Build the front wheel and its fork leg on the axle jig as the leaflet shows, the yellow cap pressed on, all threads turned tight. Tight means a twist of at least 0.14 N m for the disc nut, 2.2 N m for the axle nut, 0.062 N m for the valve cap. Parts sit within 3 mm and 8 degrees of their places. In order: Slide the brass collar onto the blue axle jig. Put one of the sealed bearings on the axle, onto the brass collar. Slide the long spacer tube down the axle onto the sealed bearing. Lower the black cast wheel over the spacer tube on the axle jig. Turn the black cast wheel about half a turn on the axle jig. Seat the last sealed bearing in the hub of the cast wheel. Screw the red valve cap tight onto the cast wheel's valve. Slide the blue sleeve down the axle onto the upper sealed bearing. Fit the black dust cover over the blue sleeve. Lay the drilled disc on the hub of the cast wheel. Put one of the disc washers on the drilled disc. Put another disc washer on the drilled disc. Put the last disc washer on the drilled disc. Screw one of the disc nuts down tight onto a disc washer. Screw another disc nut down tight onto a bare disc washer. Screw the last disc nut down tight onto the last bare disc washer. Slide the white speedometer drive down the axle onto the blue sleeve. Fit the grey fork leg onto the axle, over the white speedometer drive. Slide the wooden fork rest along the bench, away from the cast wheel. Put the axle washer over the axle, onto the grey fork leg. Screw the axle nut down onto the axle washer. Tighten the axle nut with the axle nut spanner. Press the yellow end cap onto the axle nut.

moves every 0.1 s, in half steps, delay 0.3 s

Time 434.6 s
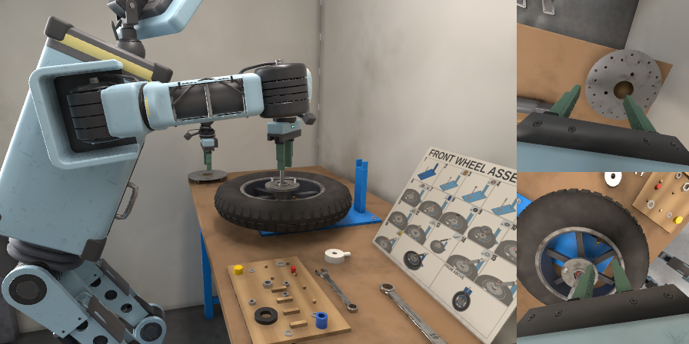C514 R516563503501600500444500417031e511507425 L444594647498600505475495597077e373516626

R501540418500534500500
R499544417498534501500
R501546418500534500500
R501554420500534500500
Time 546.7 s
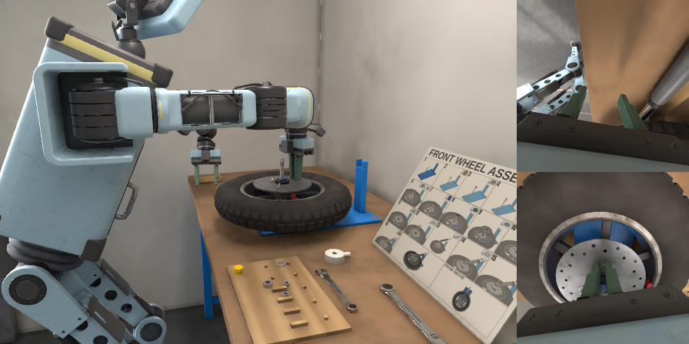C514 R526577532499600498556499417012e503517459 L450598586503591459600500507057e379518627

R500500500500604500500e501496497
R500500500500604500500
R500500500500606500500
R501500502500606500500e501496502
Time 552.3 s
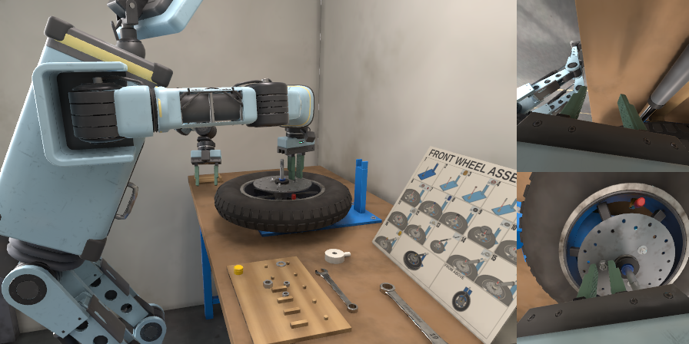C514 R526577532499600500424499435020e504516458 L450598586503591459600500507057e379518627

R500500500502392499500e500498500
R499502498502398499500
R500502500500422500500
R500508500500452500500
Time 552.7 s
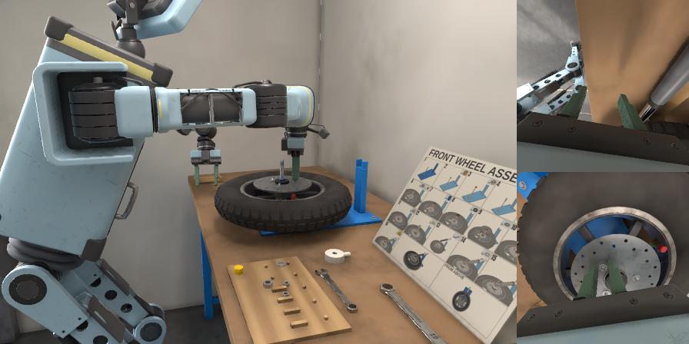C514 R526577532499600499496499400020e503516459 L450598586502591459600500507057e379518627

R500504500500476500500
hold
R500500500
R500500500500502500480
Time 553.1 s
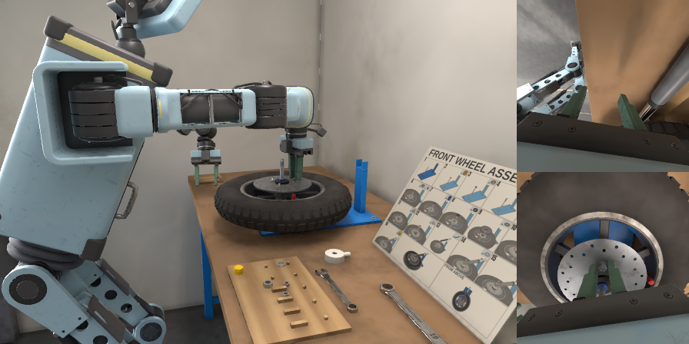C514 R526577532499600499553499415020e503517459 L450598586502591459600500507057e379518627

hold
hold
R502500499
R502500499499508498500
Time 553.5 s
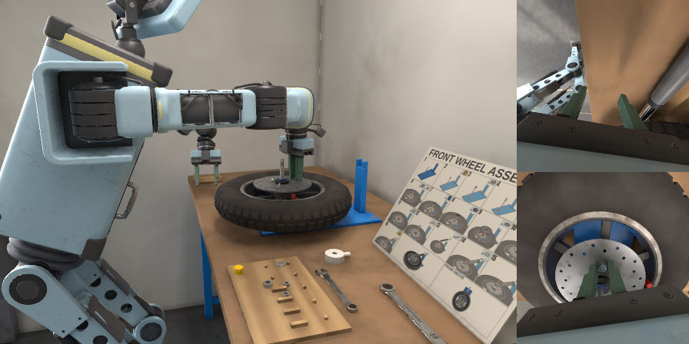C514 R526578532499600499555499417020e503517459 L450598586502591459600500507057e379518627

R502500499499544498500
R502500499500584500500e502494499
R502500499500602500500
R502500499500604500500
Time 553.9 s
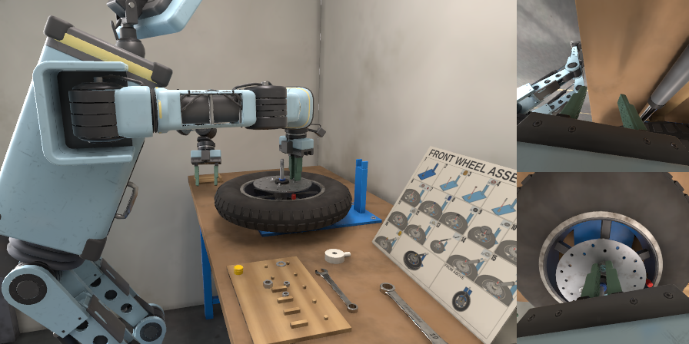C514 R526578532499600498553499415012e503517459 L450598586503591459600500507057e379518627

R501500502500606500500e500496500
R501500502500606500500
R501500502500606500500
R501500502500604500500e500494500
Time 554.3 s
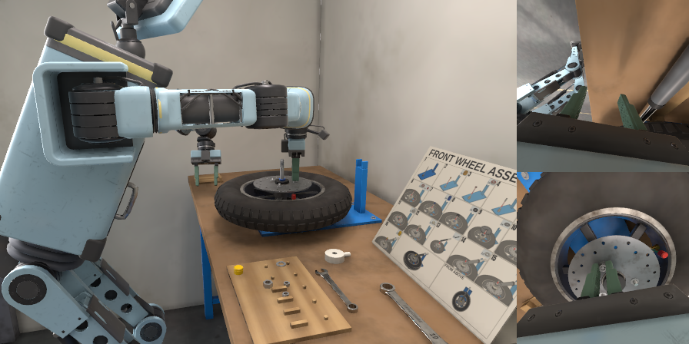C514 R526578532499600499485499401012e504517458 L450598586503591459600500507057e379518627

R501500502500604500500
R503500501500606500500
R503500501500606500500e501496502
R503500501500606500500
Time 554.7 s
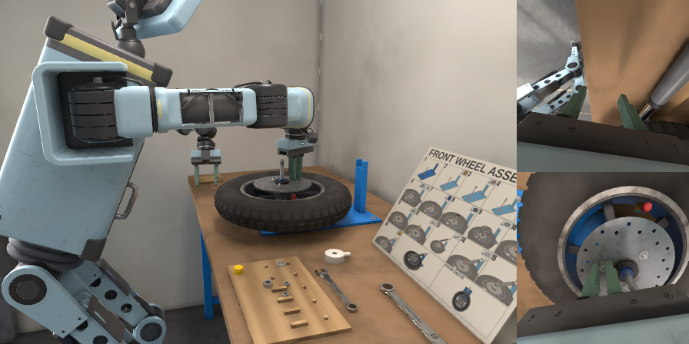C514 R526578532499600500419500442012e504516458 L450598586503591459600500507057e379518627

R503500501500606500500
R503500501500606500500e499490503
R503500501500604500500
R503500501500604500500
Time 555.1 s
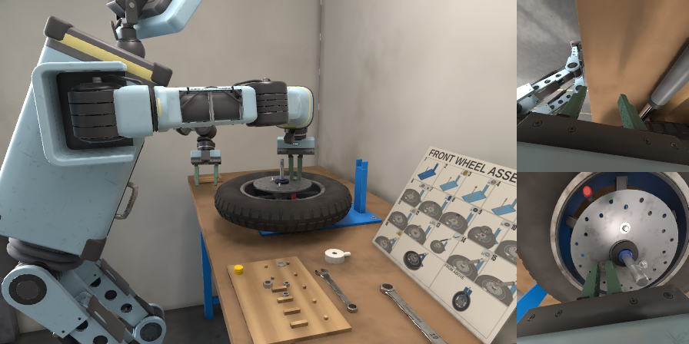C514 R526578532500600500402500519012e504515458 L450598586502591459600500507057e379518627

R503500501500606500500
R503500501500606500500e498494501
R503500501500606500500
R503500501500606500500
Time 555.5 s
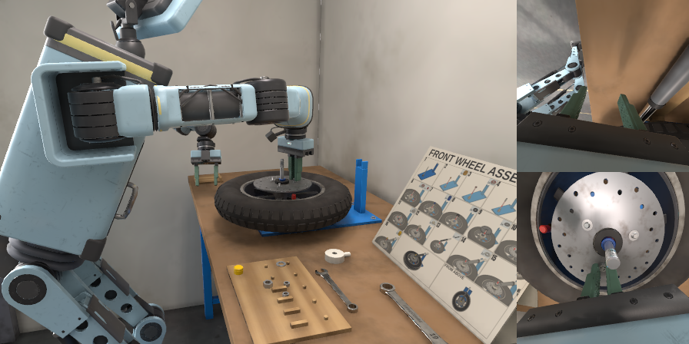C514 R526578532501600500445500584012e504514458 L450598586503591459600500507057e379518627

R503500501500606500500e498492505
R503500501500606500500
R503500501499606498500
R503500501499606498500e497492504
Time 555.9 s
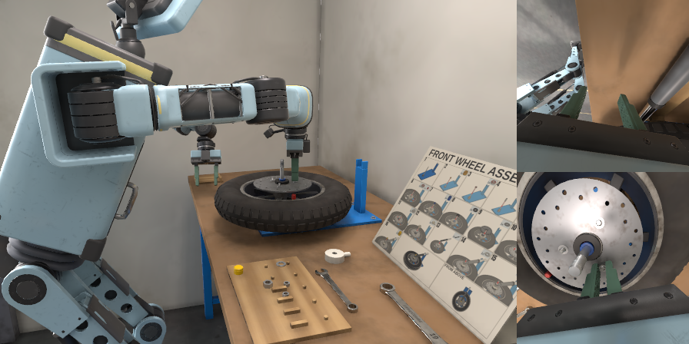C514 R526578532501600499522501597012e503514459 L450598586503591459600500507057e379518627

R503500501500606500500
R503500501500598500500
R502500499499560498500
R502500499499520498500
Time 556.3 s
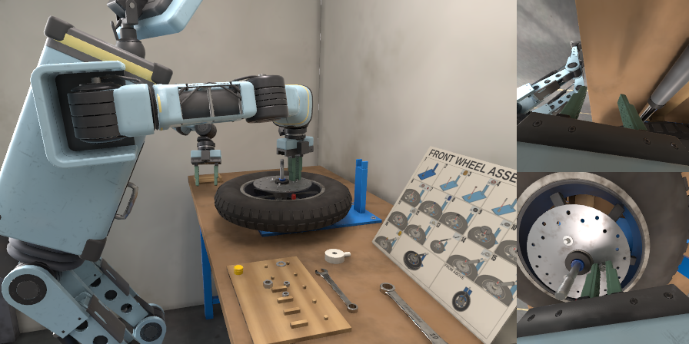C514 R526578532500600498586500551012e503512460 L450598586503591459600500507057e379518627

hold
hold
R503500501500500500510
R503500501500500500508
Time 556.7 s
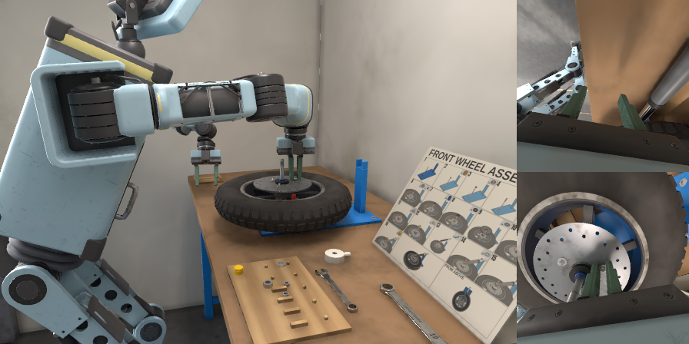C514 R526578532500600498600500506012e503512460 L450598586503591459600500507057e379518627

R500500500
hold
R500498500500490500500
R500494500500476500500
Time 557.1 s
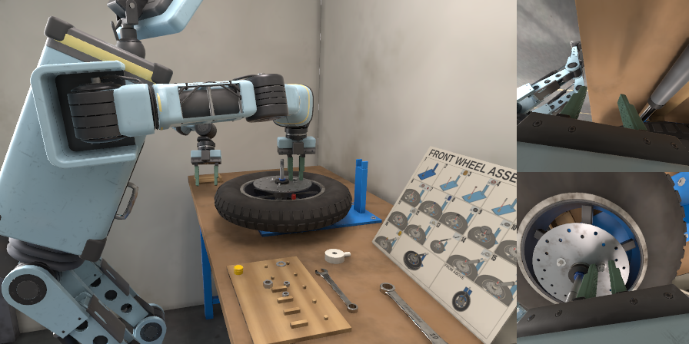C514 R527578532500600498600500506020e503512460 L450598586503591459600500507057e379518627

R500492500500450500500e500492500
R500496500500418500500e499494498
R498500501500400500500
R500500500500394500500
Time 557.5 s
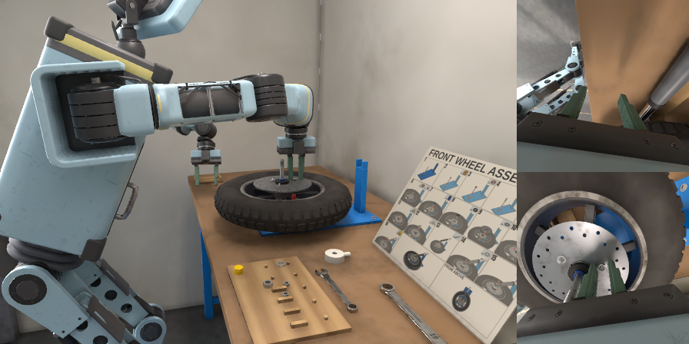C514 R526577532500600498599500515020e503512460 L450598586503591459600500507057e379518627

R500500500500392500500e502504495
R500498500502392499500
R500500500500392500500
R502500499500392500500e501500502
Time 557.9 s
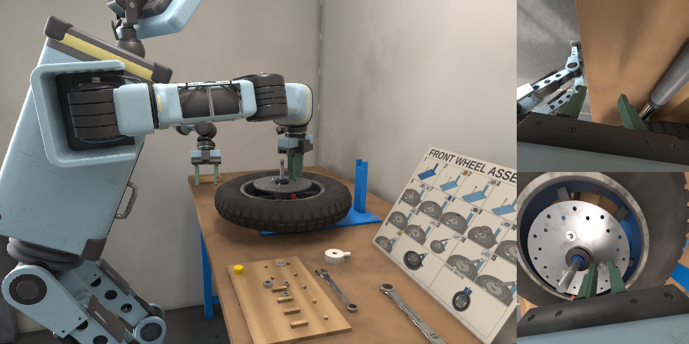C514 R526577532501600499566501575020e503512459 L450598586503591459600500507057e379518627

R500500500500392500500
R500500500500392500500
R498502501500392500500
R500500500500392500500e500502500
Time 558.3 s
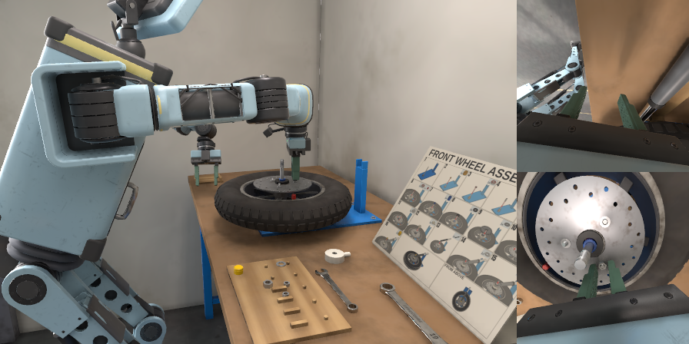C514 R526577532501600500489500599020e504513459 L450598586502591459600500507057e379518627

R500500500500392500500
R500500500500392500500
R500502500500392500500e499502498
R500500500500392500500
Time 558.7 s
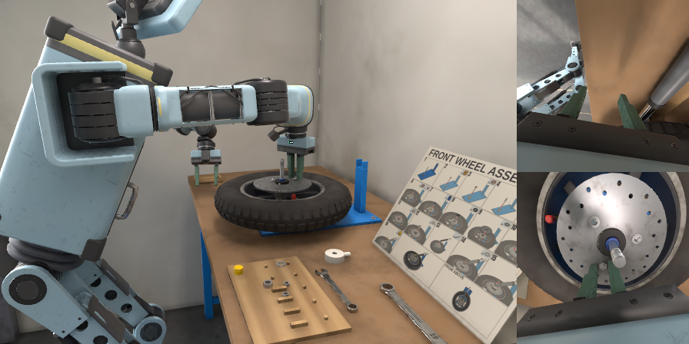C514 R526577532500600500420500560020e504514458 L450598586503591459600500507057e379518627

R500498500500392500500
R500500500500392500500e499502503
R500500500500392500500
R500500500500392500500
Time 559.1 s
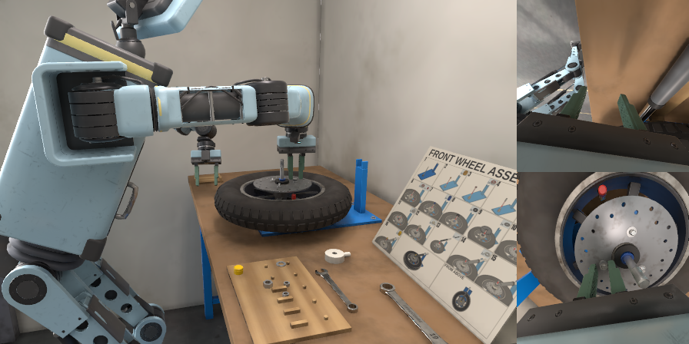C514 R526577532500600500402500481020e504515458 L450598586503591459600500507057e379518627

R500500500502392499500e501500502
R500500500502392499500
R500500500500390500500
R500502500500390500500e499502503
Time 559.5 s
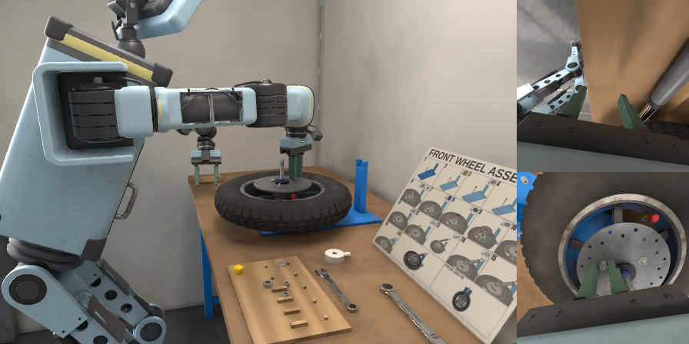C514 R526577532499600499447499415020e503516459 L450598586502591459600500507057e379518627

R500502500500408500500
R500506500500438500500
R500508500500466500500
hold
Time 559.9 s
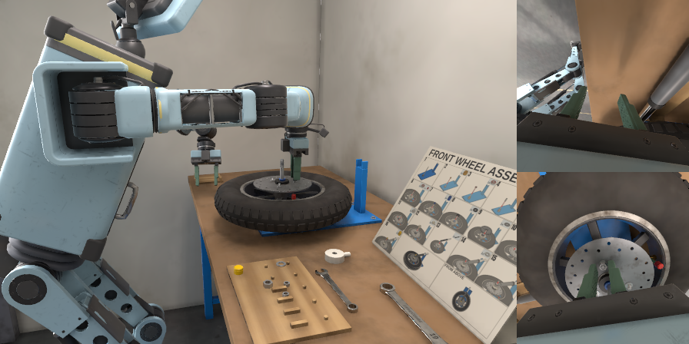C514 R526577532499600499527499404020e503516459 L450598586502591459600500507057e379518627

R500500500500498500500
hold
R500500500500500500480
hold
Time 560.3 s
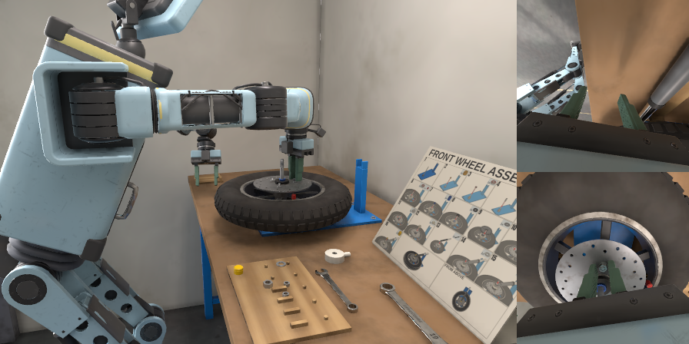C514 R526578532499600498555499417020e503517459 L450598586502591459600500507057e379518627

hold
hold
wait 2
R500500500500524500500
R500500500500566500500e501494497
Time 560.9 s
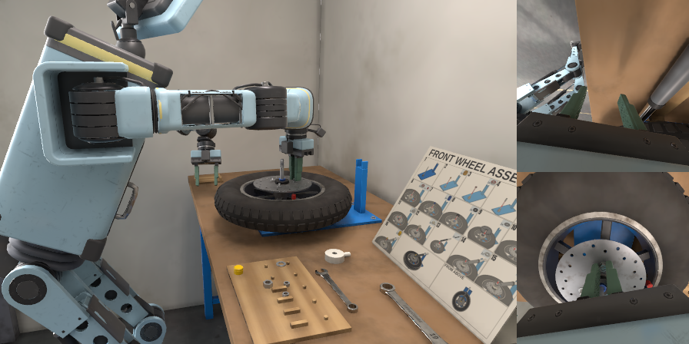C514 R526578532499600498555499417012e503517459 L450598586503591459600500507057e379518627

R500500500500596500500
R500500500500604500500
R500500500500606500500e501496497
R500500500500606500500
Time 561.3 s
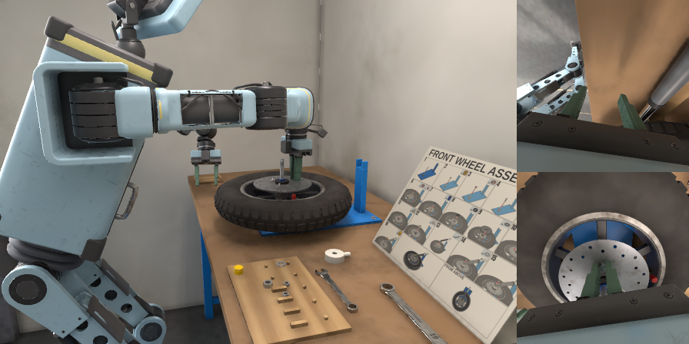C514 R526578532499600499534499406012e503517459 L450598586502591459600500507057e379518627

R500500500500604500500
R501500502500604500500e500496500
R501500502500606500500
R501500502500606500500
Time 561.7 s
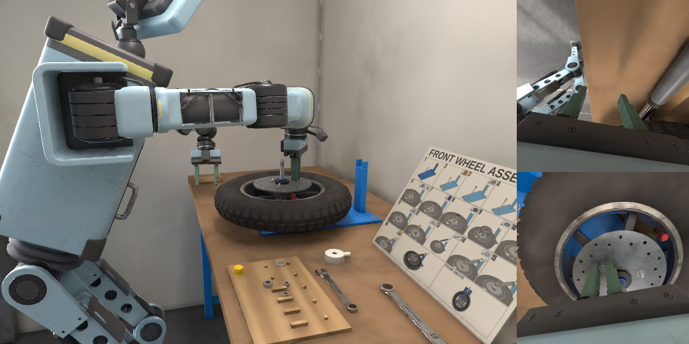C514 R526578532499600500456499410012e504516458 L450598586503591459600500507057e379518627

R501500502500606500500e501496502
R502500504500606500500
R502500504500606500500
R502500504500606500500e498494505
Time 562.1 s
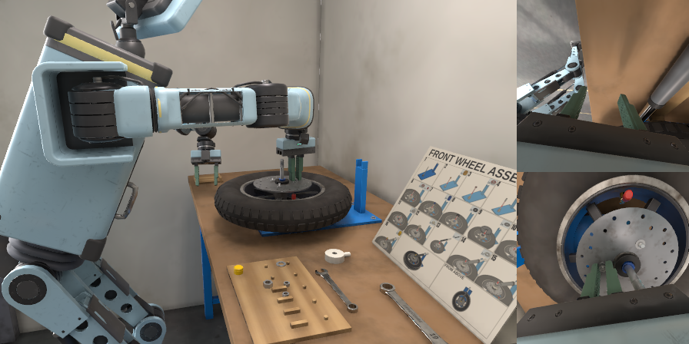C514 R526578532500600500405500469012e504516458 L450598586503591459600500507057e379518627

R504500503500606500500
R504500503502604499500
R504500503502606499500e500494500
R504500503500606500500
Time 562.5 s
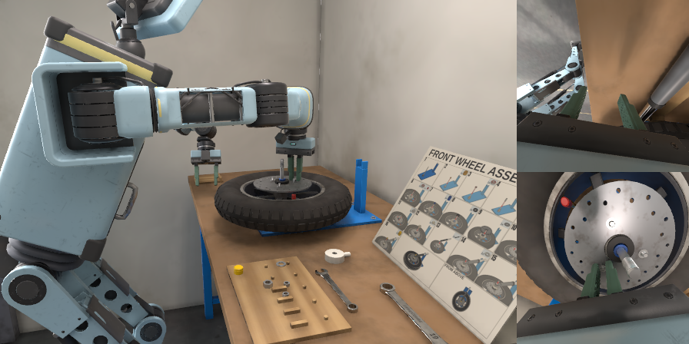C514 R526578532500600500412500547012e504515458 L450598586503591459600500507057e379518627

R505500502500606500500
R504500500501606497500e501492502
R504500500501606497500
R504500500499606498500
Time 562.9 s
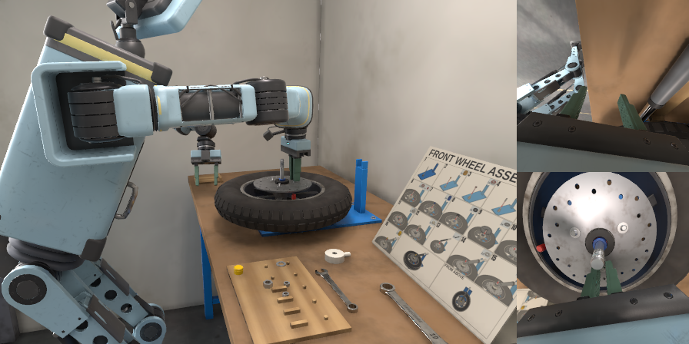C514 R526578532500600499473501596012e503514459 L450598586503591459600500507057e379518627

R504500500500606500500e498492505
R504500500500606500500
R504500500499606498500
R504500498499606498500
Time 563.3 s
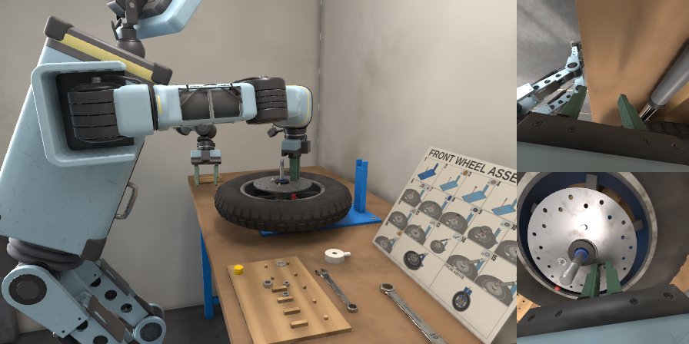C514 R526578532501600499551501586012e503514459 L450598586503591459600500507057e379518627

R504500498500580500500e500496500
R504500498500538500500
hold
hold
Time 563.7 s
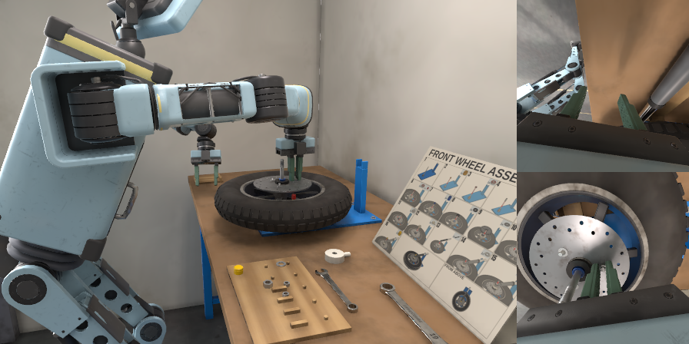C514 R526578532500600499597500523012e503513460 L450598586503591459600500507057e379518627

R502500499499500498510
R502500499499500498508
hold
R500500500
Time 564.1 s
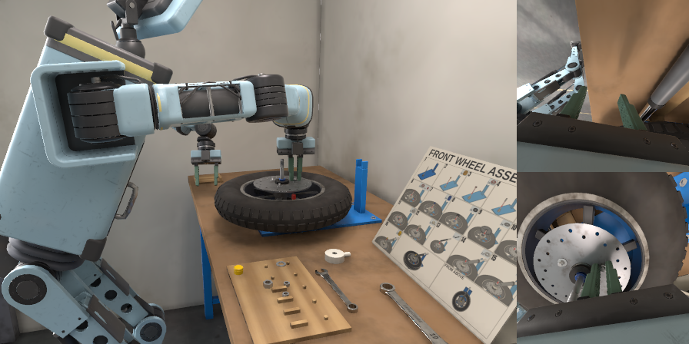C514 R526578532500600499600500506012e503512460 L450598586503591459600500507057e379518627

R500498500500496500500
R500494500500484500500
R500490500500466500500
R500494500500434500500
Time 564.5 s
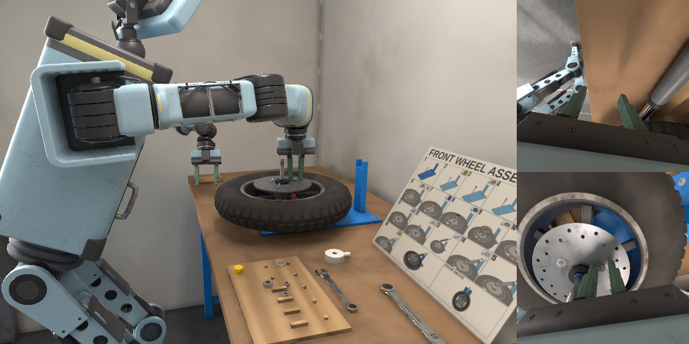C514 R526578532501600498600499506020e503512460 L450598586502591459600500507057e379518627

R500498500500406500500e501500497
R500500500500394500500
R502500499500392500500
R502502499500392500500e502502499
